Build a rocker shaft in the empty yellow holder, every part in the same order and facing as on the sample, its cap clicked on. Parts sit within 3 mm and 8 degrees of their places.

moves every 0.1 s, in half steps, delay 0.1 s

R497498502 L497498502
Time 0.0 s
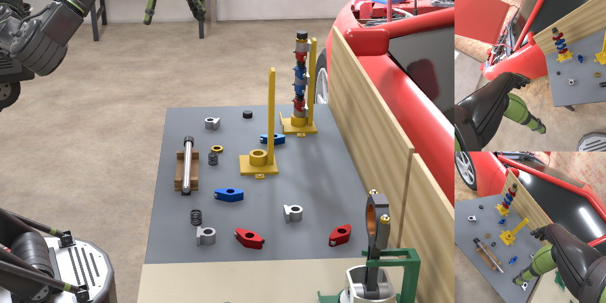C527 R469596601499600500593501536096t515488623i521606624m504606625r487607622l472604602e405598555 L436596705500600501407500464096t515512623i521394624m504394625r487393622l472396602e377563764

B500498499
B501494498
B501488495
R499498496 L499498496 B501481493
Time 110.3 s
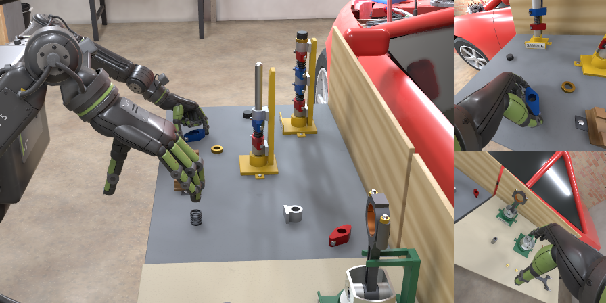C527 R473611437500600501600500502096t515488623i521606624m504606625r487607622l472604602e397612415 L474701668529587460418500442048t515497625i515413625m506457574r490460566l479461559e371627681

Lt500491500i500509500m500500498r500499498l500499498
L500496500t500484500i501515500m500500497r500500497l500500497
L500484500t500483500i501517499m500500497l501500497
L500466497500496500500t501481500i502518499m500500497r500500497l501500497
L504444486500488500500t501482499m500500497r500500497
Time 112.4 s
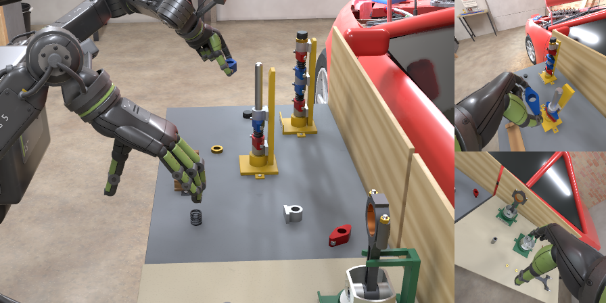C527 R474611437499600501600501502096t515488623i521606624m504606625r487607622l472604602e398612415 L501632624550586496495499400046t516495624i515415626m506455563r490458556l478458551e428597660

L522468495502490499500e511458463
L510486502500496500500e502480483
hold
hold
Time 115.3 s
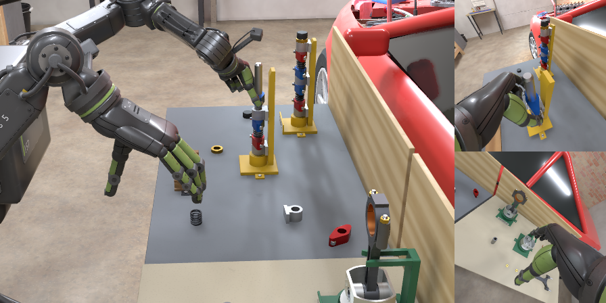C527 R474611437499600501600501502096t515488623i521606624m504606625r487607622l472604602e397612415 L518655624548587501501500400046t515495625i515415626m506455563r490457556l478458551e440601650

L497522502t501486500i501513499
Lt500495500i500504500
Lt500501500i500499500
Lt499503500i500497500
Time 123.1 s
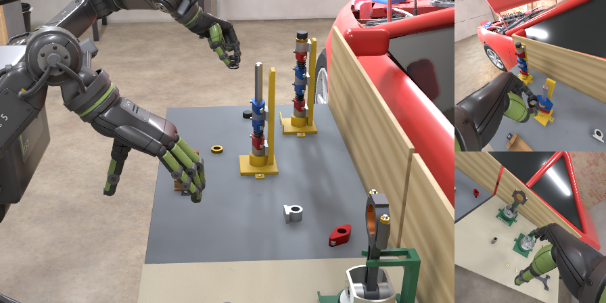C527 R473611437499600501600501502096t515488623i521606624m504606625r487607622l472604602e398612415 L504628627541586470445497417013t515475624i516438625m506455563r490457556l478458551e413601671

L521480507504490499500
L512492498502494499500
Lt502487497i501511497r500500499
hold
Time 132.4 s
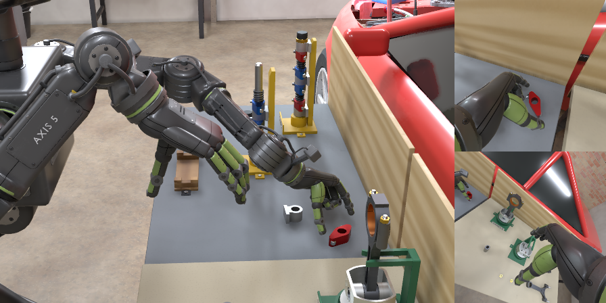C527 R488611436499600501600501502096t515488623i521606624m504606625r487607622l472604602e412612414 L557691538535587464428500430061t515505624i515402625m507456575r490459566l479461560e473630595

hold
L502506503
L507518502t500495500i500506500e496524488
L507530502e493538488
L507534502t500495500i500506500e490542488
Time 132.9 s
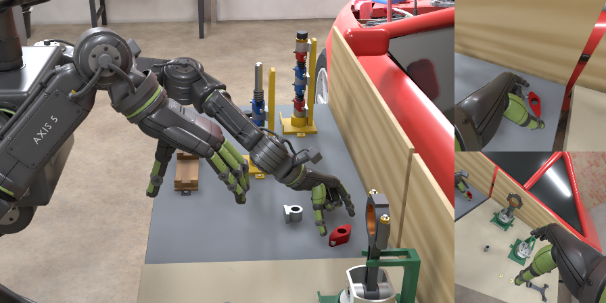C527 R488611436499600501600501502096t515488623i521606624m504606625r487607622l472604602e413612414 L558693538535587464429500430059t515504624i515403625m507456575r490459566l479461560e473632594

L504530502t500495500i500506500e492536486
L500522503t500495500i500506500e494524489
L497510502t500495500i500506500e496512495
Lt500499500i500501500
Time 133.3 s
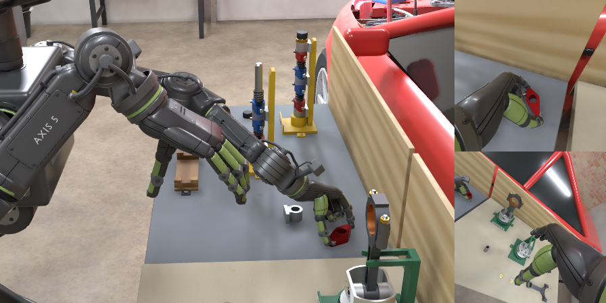C527 R488611436499600501600501502096t515488623i521606624m504606625r487607622l472604602e413612414 L559700538535587464428500430048t515497624i515412625m507456575r490459566l479461560e472640592

Lt500494500i500507500m500500499r500500499l500500499
Lt500487500i501514500m500500497r500500497l500500497
Lt500482499i501519499l501500497
Lt500482500m500500497r500500497
L498496501t500480499i501519498m500500497r500500497l501499497
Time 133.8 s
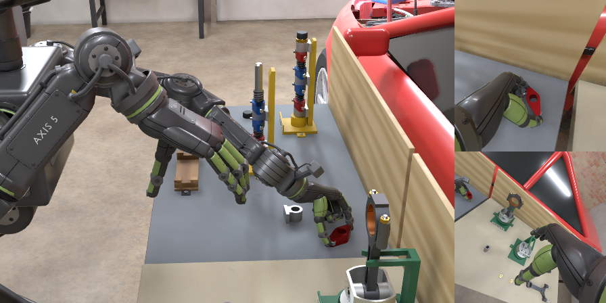C527 R488611436499600501600501502096t515488623i521606624m504606625r487607622l472604602e413612414 L559700538535586464428500430045t515495624i515414625m507456572r490460564l479461557e472640592

L498482501t501480499m500500497
L498464504i502519499m500500497r500500497
L491436515501494502500m500500497r500500497l500500498
L480416523502488506500
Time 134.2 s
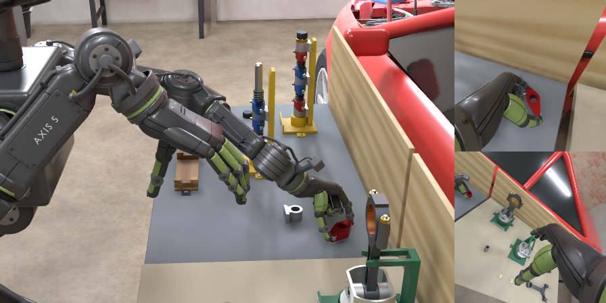C527 R489611436499600501600501502096t515488623i521606624m504606625r487607622l472604602e413612414 L559695539535587465429500430045t514495624i515415625m507456568r491460561l479460555e472638593

L470406539505480509500m500500497r499499497l500500498
L460408550506476511500
L454414557506474511500m500500497l500499499
L450420563507474509500
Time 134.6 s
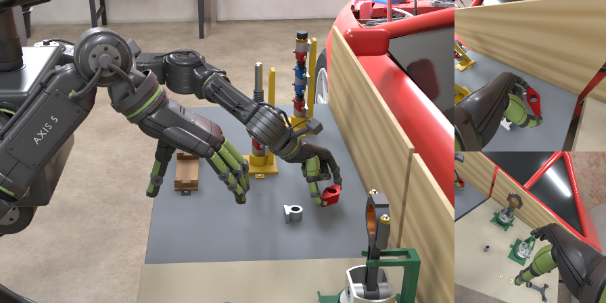C527 R488611436499600501600501502096t515488623i521606624m504606625r487607622l472604602e413612414 L552677547535590473440499420045t514495624i515414626m507456565r490459558l479460552e474628601

L448424567507474509500t502481499m500499498r500499499l500499499
L444428568506474508500
L441434570507476505500e492460547
L441438573507476505500i501519498r500499499l500499499e487460551
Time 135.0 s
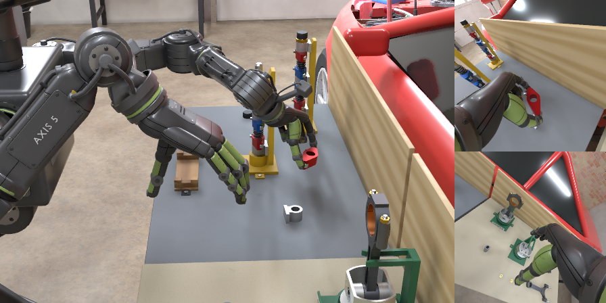C527 R488611436499600501600501502096t515488623i521606624m504606625r487607622l472604602e413612414 L541662562534593484457500410045t515495624i515414626m507455563r490458557l478459551e473619611

L440440576505476503500e483450552
L438442576504478502500e476434553
L436444577504480499500e467420552
L436448577504480499500e457416552
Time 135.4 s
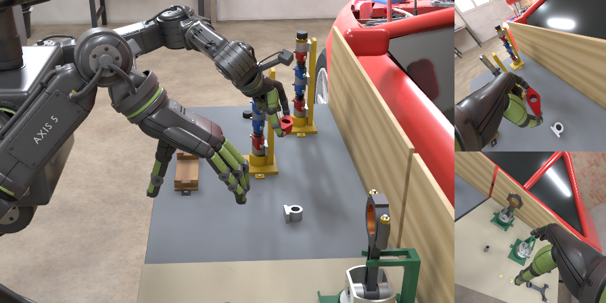C527 R488611436499600501600501502096t515488623i521606624m504606625r487607622l472604602e412612413 L528649578535593493472503404046t515495624i515415625m507455563r490457556l478458551e469608623

L436450580502480499500e450418550
L436450580500480497500e440420553
L435452582499482496500e432422552
L437454584499484493500e424430553
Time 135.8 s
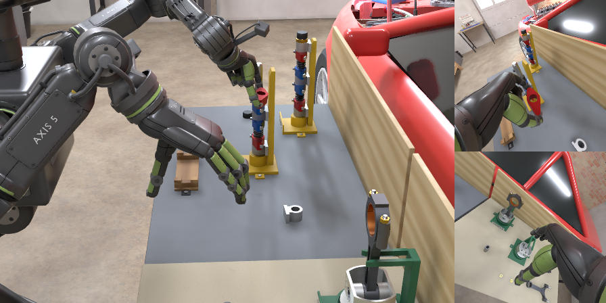C527 R488611436499600501600501502096t515488623i521606624m504606625r487607622l472604602e412612414 L515639595538592499486504401046t515495624i515415625m507455563r490457556l478458551e458591635

L441456586497484490500e423456561
L446456587496484488500e428486567
L463456586496486488500e437504566
L483458578496486488500e447508552
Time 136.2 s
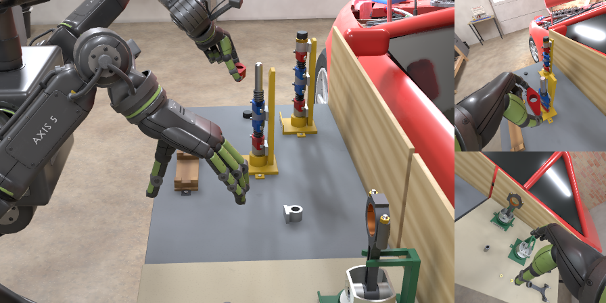C527 R488611436499600501600501502096t515488623i521606624m504606625r487607622l472604602e412612414 L504630613546589501498502400046t515495624i515415625m507455563r490457556l478458551e442581648

L506468552495490491500
L517480525499494496500
L515490509
L506496501500498500500
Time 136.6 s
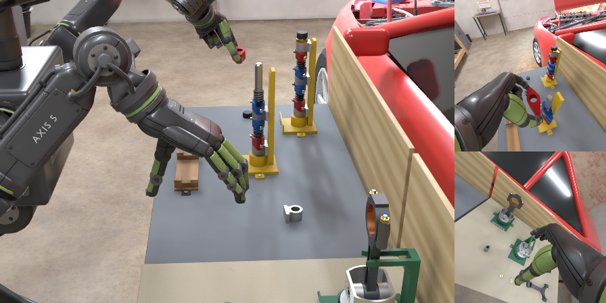C527 R488611436499600501600501502096t515488623i521606624m504606625r487607622l472604602e413612414 L505624622550586502504500400046t515495624i515415625m507455563r490457556l478458551e435583655

hold
L497498502
hold
hold
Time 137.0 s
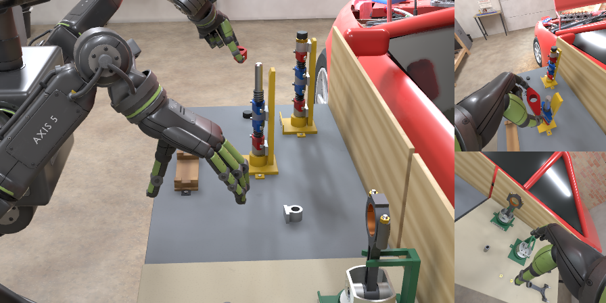C527 R488611436499600501600501502096t515488623i521606624m504606625r487607622l472604602e413612414 L505624622550587502505500400046t515495624i515415625m507455563r490457556l478458551e435583655

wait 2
L510500502
L524500504500502500500
L539502507
L547504508500502500500
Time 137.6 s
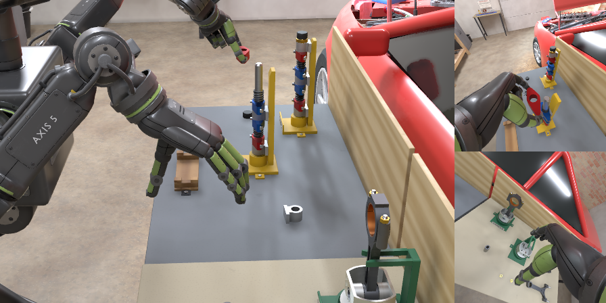C527 R488611436499600501600501502096t515488623i521606624m504606625r487607622l472604602e413612414 L508624623550587502504500400046t515495624i515415625m507455563r490457556l478458551e436583654

L539510507
L525514506502502499500
L511516504
L500518503e503502500
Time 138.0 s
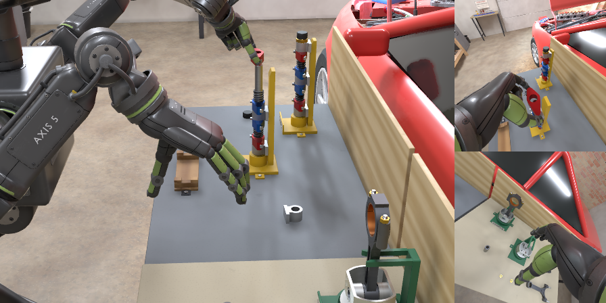C527 R489611436499600501600501502096t515488623i521606624m504606625r487607622l472604602e413612414 L517626624550587502503501400046t515495624i515415625m507455563r490457556l478458551e440585652

L497520502e501502502
L497526502e504506502
L497544502
L498558501
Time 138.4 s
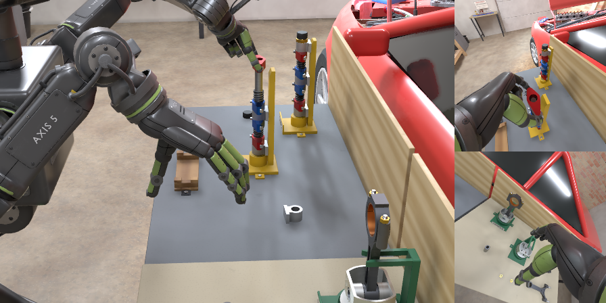C527 R488611436499600501600501502096t515488623i521606624m504606625r487607622l472604602e412612413 L517631624550586502503501400046t515495624i515415625m507455563r490457556l478458551e441586652

L498556501t500480499
L496544501
L497530502
L497520502t500485500i501514499
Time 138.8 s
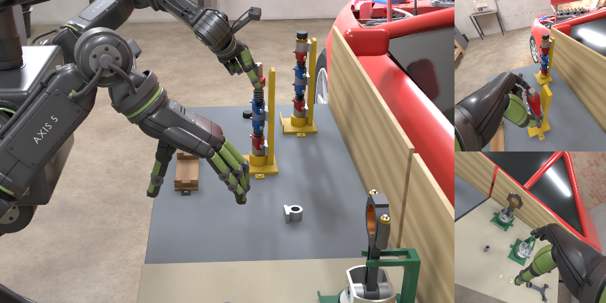C527 R489611436499600501600501502096t515488623i521606624m504606625r487607622l472604602e412612413 L517643624550586502503501400045t515495624i515415625m507455563r490457556l478458551e444590653

L498510501t500495500i500505500
Lt500501500i500499500
L497500502t500503500i500497500
Lt500505500i500495500
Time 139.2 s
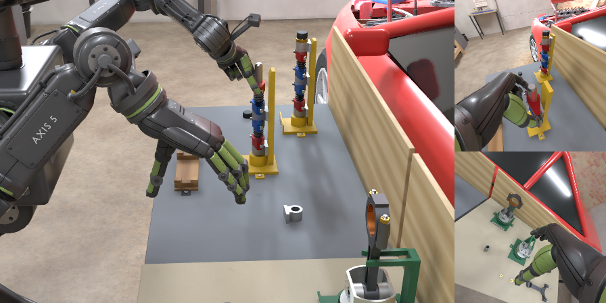C527 R488611436499600501600501502096t515488623i521606624m504606625r487607622l472604602e412612413 L517646624550586502503501400048t515497624i515413625m507455563r490457556l478458551e444592653

Lt500507500i500491500m500501505r500500503l500502504
Lt500504500i500493500m500501506r500501504l500501503
Lt500501500i500497500m500500506r500502507l501502506
L496496501m500500506r500501504l501501502
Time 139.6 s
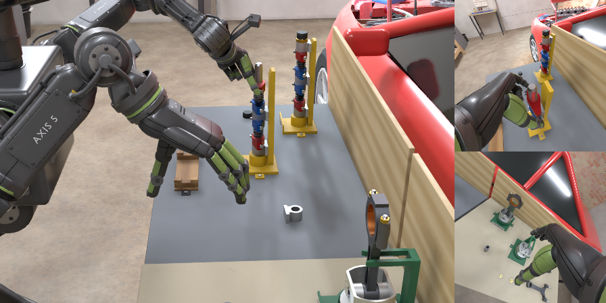C527 R488611436499600501600501502096t515488623i521606624m504606625r487607622l472604602e412612413 L517646624550586502503501400058t515503624i515405625m507456568r490458559l478459554e444592654

L487490500m500500505r500499503l500500502
L474480500m500501504r500500502l500500502e484486505
L457470501e471482515
L444462501r500500502e467484519
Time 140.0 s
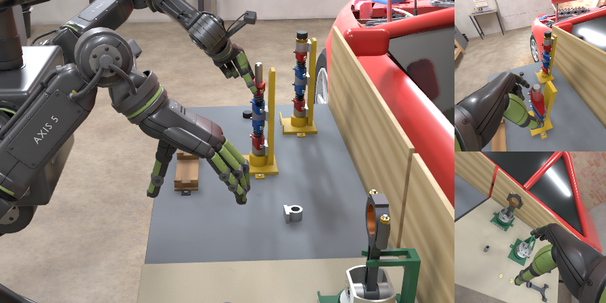C527 R489611436499600501600501502096t515488623i521606624m504606625r487607622l472604602e412612413 L514643624550586502503501400056t515502624i515405625m507456573r490459564l478460557e443590654

L452466500r500500502l500500502e471488518
L466478502m500500501e480492511
L483488501r500501501
Ll501501501
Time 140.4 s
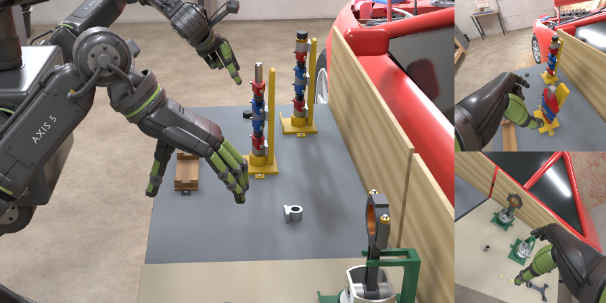C527 R488611436499600501600501502096t515488623i521606624m504606625r487607622l472604602e412612413 L504637623550586502503501400056t515502624i515405625m507457574r490459566l478460559e437588657

hold
hold
hold
hold
B496500500
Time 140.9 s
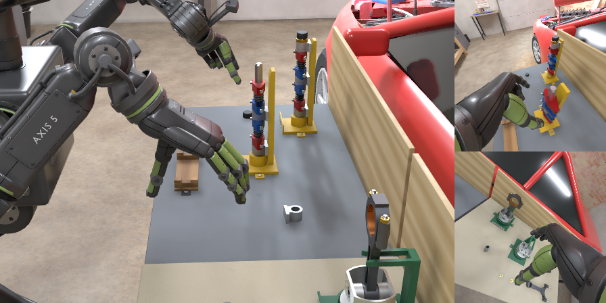C527 R488611436499600501600501502096t515488623i521606624m504606625r487607622l472604602e412612414 L504637623550586502503501400056t515502624i515405625m507457575r490460566l479461560e437588657

B484501500
B471503499
B465503499
B471502499
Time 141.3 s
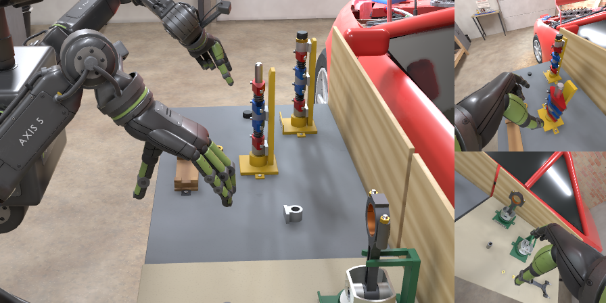C527 R481611436499600501600501502096t515488623i521606624m504606625r487607622l472604602e406612414 L497638623550587502503501400056t515502624i515405625m507457575r490460566l479461560e430588658

B485501500
hold
L521510501
hold
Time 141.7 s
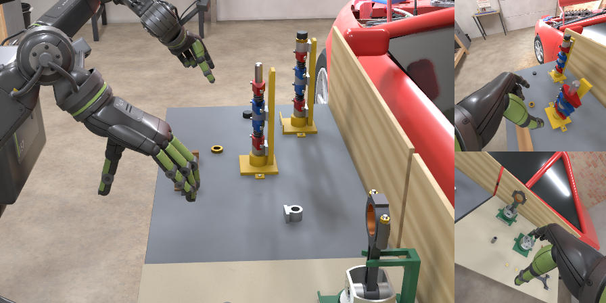C527 R473611436500600501600500502096t515488623i521606624m504606625r487607622l472604602e398612414 L490637624550586502502501400056t515502624i515405625m507457575r490460566l479461560e423588658

hold
hold
hold
hold
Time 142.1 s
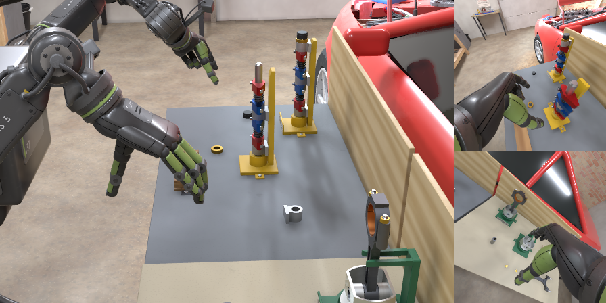C527 R474611436500600501600500502096t515488623i521606624m504606625r487607622l472604602e398612414 L490637624550586502503501400056t515502624i515405625m507457575r490460566l479461560e423588658

hold
hold
L500490500500504500500t500494500i500506500
L499480498501508502500t500488500i500512500
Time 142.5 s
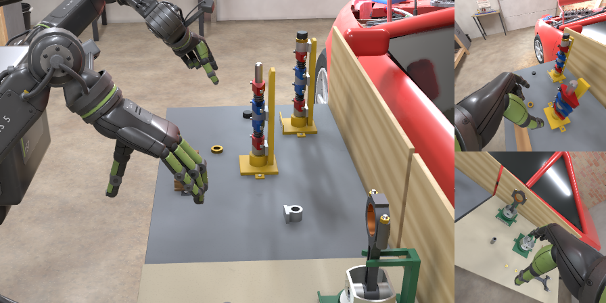C527 R475611436499600501600501502096t515488623i521606624m504606625r487607622l472604602e398612414 L491637624550587502502501400056t515502624i515405625m507457575r490460566l479461560e423588658

L503474485502516506500t500497500i500501500
L509476470505526509500t500494500i500505500m500500499r500500499l500499499
L521492450506536511500i500504500m499500500r499500500
L530510432508542514500i500504500r499500500
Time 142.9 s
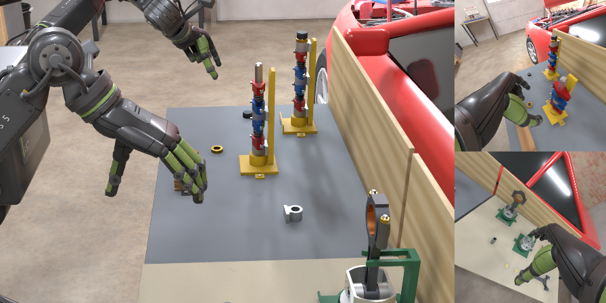C527 R474611436499600501600501502096t515488623i521606624m504606625r487607622l472604602e398612414 L492633619546589497487503401044t515493624i515413626m507457574r490460566l479461559e423586657

L537528424510544515500t501500500r500500501e542494459
L540538422510544515500t501493500i501507500m500500499r500500499e545498454
L542546425507542515500t500498500i500502500m501500500r501500500l500501501e546506455
L544550427506540513500t500494500i501506500m501500499r500500499l500501500
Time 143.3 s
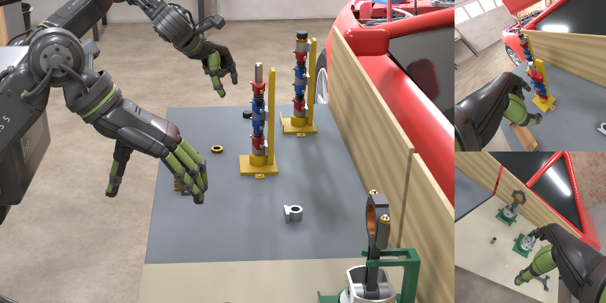C527 R474611436499600501600501502096t515488623i521606624m504606625r487607622l472604602e398612414 L500640602532594491455507411036t515489625i515419626m506457574r490460566l479460559e431585649

L543552429504538512500t500502500i500497500m500500501r500500501
L545556431503538510500t500502500i500498500
L547558434505540509500l501500500
L548560438503540507500
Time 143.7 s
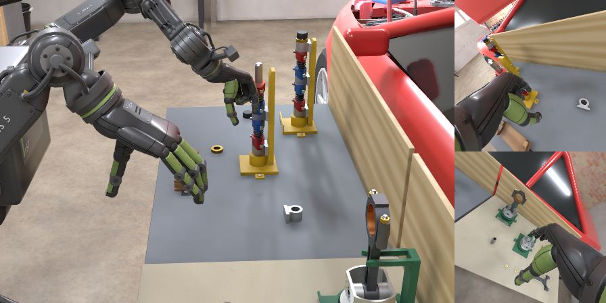C527 R474611436499600501600501502096t515488623i521606624m504606625r487607622l472604602e398612414 L510652586520597487431504428037t515489625i515418626m506457575r490460566l478461559e442589639

L549562440502538506500e537536457
L549564443502538506500e537538453
L550566447502538506500e535548457
L552570450501540504500e532554459
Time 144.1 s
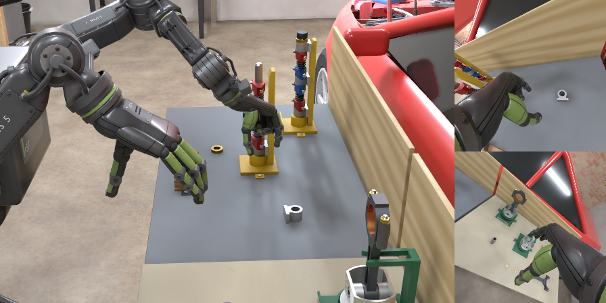C527 R474611436499600501600501502096t515488623i521606624m504606625r487607622l472604602e398612414 L521666572509599486413501451037t515489625i515418626m506457575r490460566l479461559e450597630

L551572454501540502500
L546572461500538500500
L537566473502534499500
L529556485502528499500
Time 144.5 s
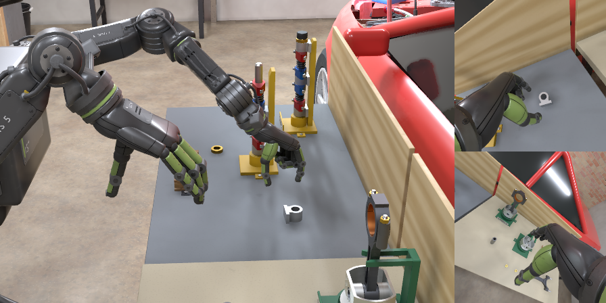C527 R474611436499600501600501502096t515488623i521606624m504606625r487607622l472604602e398612414 L531682562502599485402499478037t515489625i515418626m506457575r490460566l479461559e456610621

L518538493500520497500
L507522499499512498500
L501508502500506500500
hold
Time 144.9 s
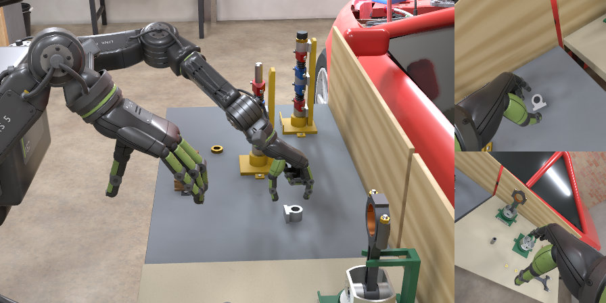C527 R474611436499600501600501502096t515488623i521606624m504606625r487607622l472604602e398612414 L535689560501599486400500491037t515489625i515418626m506457575r490460566l479461559e458617619

hold
hold
L501510502
L506522501499502498500t500495500i500504500e504510486
L507534499500504500500e505522483
